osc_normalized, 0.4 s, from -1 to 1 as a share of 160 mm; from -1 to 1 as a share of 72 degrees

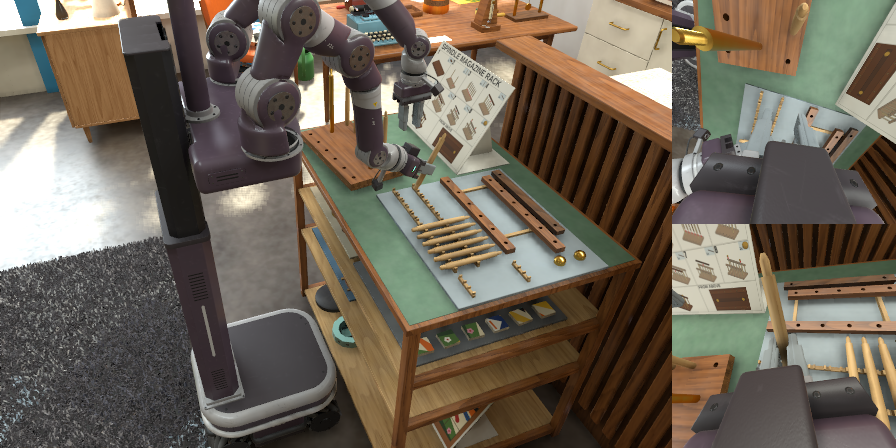R 505 -85 130, 84 20 -50, 22 -98 -2, 14. L 505 37 204, 0 0 -100, 99 11 0, 34. Base. Camera -150 -1159 908, 27 74 -62, 94 -35 -1

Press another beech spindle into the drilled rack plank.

[0.034, 0.190, 0.077, 0.047, -0.205, 0.048, 1.00, 0.002, 0.001, -0.001, 0.000, 0.000, 0.000, 0.28, 0.000, 0.000, 0.000]
